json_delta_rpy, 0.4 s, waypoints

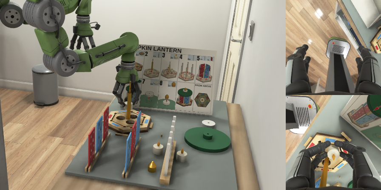R 435 -111 84, 1 0 -100, 100 6 1, 8, tips 18 -14 144, 18 10 142, -18 24 146, -18 -23 146. L 346 172 221, 0 0 -100, 20 -98 0, 126, tips 18 74 147, 18 -74 147, -18 -74 147, -18 74 147. Base. Camera -198 -1298 657, 48 80 -37, 87 -49 7

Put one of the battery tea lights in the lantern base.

{"right": {"position": {"x": -56.4, "y": -8.4, "z": -5.0}, "rotation": {"roll": 0.1, "pitch": 0.7, "yaw": 11.2}, "grip": 0.06, "thumb": {"thumb_x": 0.0, "thumb_y": -0.2, "thumb_z": -0.1}, "index": {"index_x": 0.0, "index_y": -0.4, "index_z": 0.4}, "middle": {"middle_x": 0.0, "middle_y": -12.6, "middle_z": -3.6}, "ring": {"ring_x": 0.0, "ring_y": 12.9, "ring_z": -4.1}}, "left": {"position": {"x": 0.0, "y": -0.7, "z": 0.2}, "rotation": {"roll": -0.1, "pitch": -0.2, "yaw": -0.3}}, "base": {"forward": 0.2, "left": -0.3, "turn_left": 0.1}}
